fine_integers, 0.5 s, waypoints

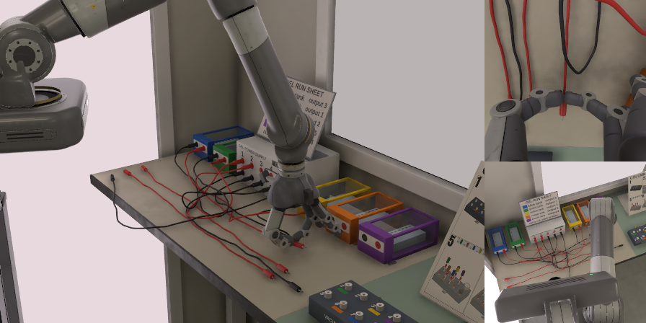R 608 -43 811, 4 2 -100, 88 48 4, 0, tips 0 -14 157, 30 110 169, 0 8 159, -30 110 169. Base. Camera 293 -1493 1590, 13 92 -36, 99 -14 -1
60782,-4308,81141,15985,26826,614,0,0,-1368,15700,3034,10951,16854,0,807,15913,-3034,11011,16888,0,0,0

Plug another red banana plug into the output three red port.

60781,-4378,81948,16011,26840,585,0,0,-820,15458,3034,9838,17541,0,-101,15438,-3034,10888,16970,22,0,-5
